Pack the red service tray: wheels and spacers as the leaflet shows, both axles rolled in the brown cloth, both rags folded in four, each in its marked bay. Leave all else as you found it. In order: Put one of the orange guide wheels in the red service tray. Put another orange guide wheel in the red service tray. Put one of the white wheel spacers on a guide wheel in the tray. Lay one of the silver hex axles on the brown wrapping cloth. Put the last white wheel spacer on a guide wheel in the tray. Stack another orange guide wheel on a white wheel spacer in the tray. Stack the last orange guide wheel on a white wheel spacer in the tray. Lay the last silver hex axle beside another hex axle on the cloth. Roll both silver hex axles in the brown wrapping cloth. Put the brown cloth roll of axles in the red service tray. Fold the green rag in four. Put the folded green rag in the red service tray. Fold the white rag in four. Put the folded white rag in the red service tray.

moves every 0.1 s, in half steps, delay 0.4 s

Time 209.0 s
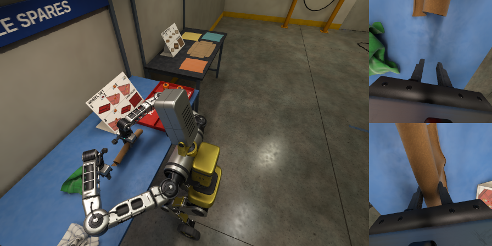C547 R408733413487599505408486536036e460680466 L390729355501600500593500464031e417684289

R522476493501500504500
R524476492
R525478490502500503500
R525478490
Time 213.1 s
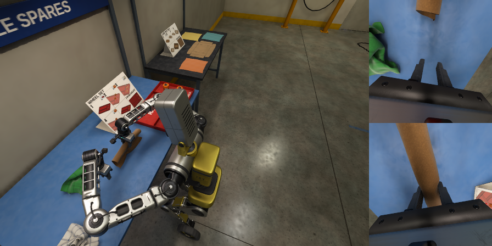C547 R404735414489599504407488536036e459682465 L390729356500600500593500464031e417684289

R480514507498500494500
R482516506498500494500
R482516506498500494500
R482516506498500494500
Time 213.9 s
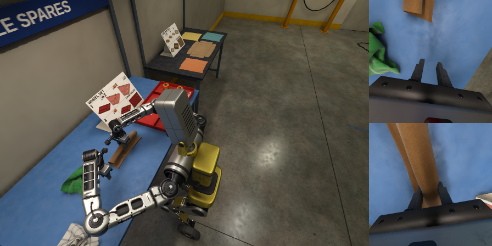C547 R394744417496600501407496536035e455688460 L390729356500600500593500464031e417684289

hold
hold
hold
hold
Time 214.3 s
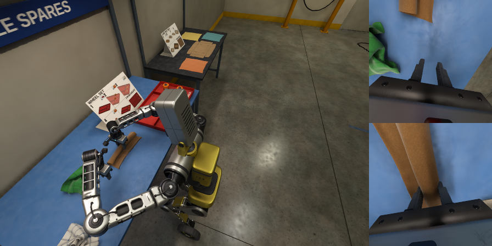C547 R391748418499600500407500536035e453692457 L390729356501600500593500464031e417684289

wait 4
R500498500
R500502500
R503506500499500498500
R503506500
R500504500
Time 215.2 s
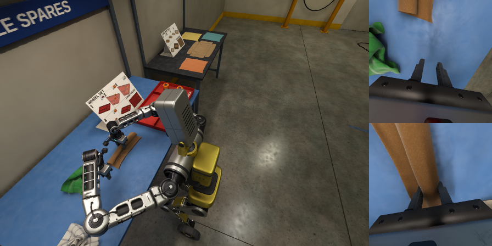C547 R391749419499600500407499536035e453692457 L390729356501600500593500464031e417684289

R500502500
R502502499
R500496500
hold
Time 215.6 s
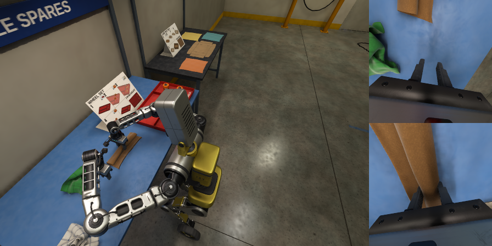C547 R391751419500600499407500536035e453693457 L390729356501600500593500464031e417684289

R500496500500500500500
hold
hold
hold
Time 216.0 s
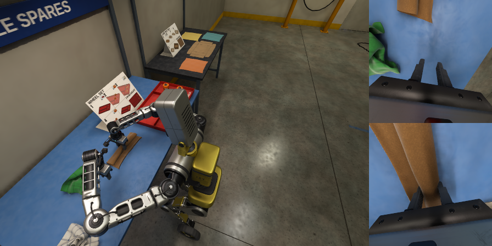C547 R391751419500600500407500536035e453693457 L390729356500600500593500464031e417684289

R502494499502500506500 L500498503499500498511
R502492499504500512500 L498498507
R503488498508500517500 L497498512499500496500
R503486498509500521500 L495498514498500494500
R504486499508500524500 L495498516
R503486500507500522500 L495498516499500496500
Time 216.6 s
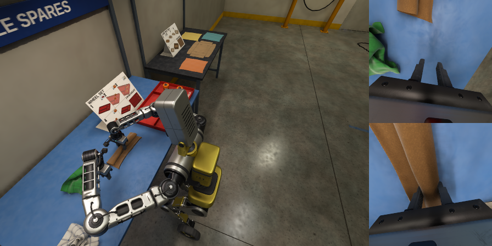C547 R391751419498600500407498536035e453693457 L390729356501600500593499464040e417684290

R503484498509500521500 L495498516498500494500
R503486498510500523500 L495498514498500494500
R506488498510500523500 L495498514496500495500
R506488498510500523500 L494496515496500495500
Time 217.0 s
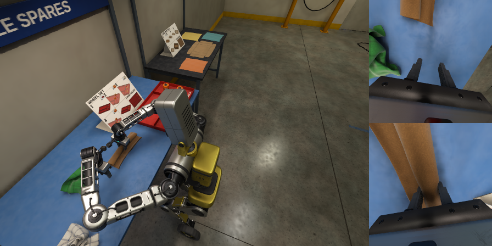C547 R392749418483598506408482536035e456690462 L389728359504600499593496464042e415683293

R506488498508500524500 L495498516499500496500
R506488498508500524500 L497498515499500496500
R506486498510500523500 L495496514498500494500
R506486498510500523500 L494496515498500494500
